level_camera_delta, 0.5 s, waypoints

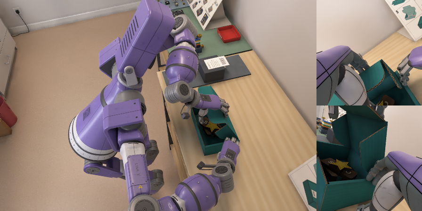R 172 969 536, -1 88 47, 53 -39 75, 53, tips 15 13 125, 21 82 125, 4 80 125, -12 81 122. L 135 848 616, 17 99 3, -97 17 -17, 80, tips 15 0 124, 21 -95 125, 4 -95 125, -13 -95 122. Base. Camera 1898, -8 77 63, 100 10 0

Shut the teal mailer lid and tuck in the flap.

R500505500499500501498t500501500i499497501m500500500r500500500 L471553495502500487498i500502500m500501500r500500500 B500500500
